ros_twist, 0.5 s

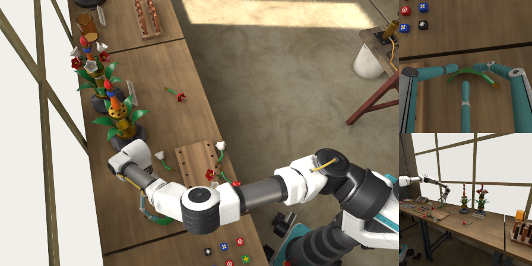R 353 -600 74, 24 47 -85, 34 -86 -38, 32, tips 0 -23 199, 19 11 199, -20 12 199. Base. Camera 535 -295 1289, -40 -29 -87, -60 80 1

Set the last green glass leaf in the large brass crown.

twist: {linear: {x: -0.063, y: 0.046, z: -0.007}, angular: {x: -0.82, y: -0.65, z: 0.05}}
gripper: {position: 0.029}
thumb: {thumb_x: 0.000, thumb_y: 0.003, thumb_z: 0.001}
index: {index_x: -0.001, index_y: -0.002, index_z: -0.001}
middle: {middle_x: 0.003, middle_y: -0.002, middle_z: 0.000}
cmd_vel: {linear: {x: 0.000, y: 0.000}, angular: {z: 0.000}}
